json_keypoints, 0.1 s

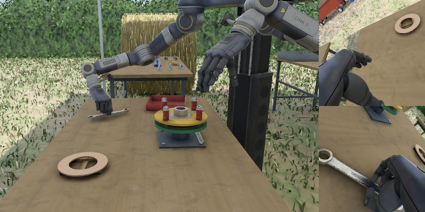R 440 -394 14, 0 7 -100, -2 100 7, 4, tips 18 33 106, 18 60 108, 7 44 66, -10 40 59, -21 40 53. L 430 270 272, 0 0 -100, -98 17 0, 96, tips 15 12 123, 21 -106 124, 4 -106 125, -13 -107 122, -28 -104 102. Base. Camera 999 750 424, -59 -76 -28, -79 61 -1
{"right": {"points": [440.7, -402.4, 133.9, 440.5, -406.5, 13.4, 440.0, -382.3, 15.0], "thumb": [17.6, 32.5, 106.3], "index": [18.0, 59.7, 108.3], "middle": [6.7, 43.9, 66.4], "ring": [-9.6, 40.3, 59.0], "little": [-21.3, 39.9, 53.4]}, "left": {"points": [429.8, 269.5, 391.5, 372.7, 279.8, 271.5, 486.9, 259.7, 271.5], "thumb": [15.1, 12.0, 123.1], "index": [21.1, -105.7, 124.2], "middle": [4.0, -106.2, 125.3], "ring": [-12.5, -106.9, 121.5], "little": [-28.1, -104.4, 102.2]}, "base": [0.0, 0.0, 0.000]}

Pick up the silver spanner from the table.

{"right": {"points": [440.4, -402.6, 143.2, 440.0, -404.5, 22.8, 439.6, -384.6, 24.1], "thumb": [17.6, 35.4, 104.1], "index": [19.1, 54.5, 105.3], "middle": [6.7, 43.9, 66.2], "ring": [-9.7, 41.9, 58.8], "little": [-21.1, 40.5, 53.2]}, "left": {"points": [429.7, 269.8, 391.4, 372.6, 280.0, 271.4, 486.8, 259.9, 271.4]}, "base": [-0.1, 0.1, 0.000]}
